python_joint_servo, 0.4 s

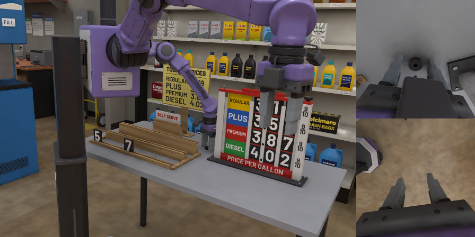R joints 5 129 123 63 -4 -90 130, 231 -777 391, 0 0 -100, 30 -95 0, 47. L joints 90 -12 18 54 -18 -46 49, 549 57 17, 0 0 -100, 4 -100 0, 55. Torso joints 822. Base. Camera -195 -1252 558, 39 88 -26, 92 -39 4
right.servo_j([0.091, 2.249, 2.139, 1.099, -0.074, -1.564, 2.276])
right.gripper.move(0.047)
left.servo_j([1.566, -0.204, 0.316, 0.946, -0.306, -0.800, 0.860])
left.gripper.move(0.055)
torso.move(0.822)
base.move(0.000, 0.000, 0.000)

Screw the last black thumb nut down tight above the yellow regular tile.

left.servo_j([1.563, -0.205, 0.316, 0.943, -0.306, -0.801, 0.860])
left.gripper.move(0.023)
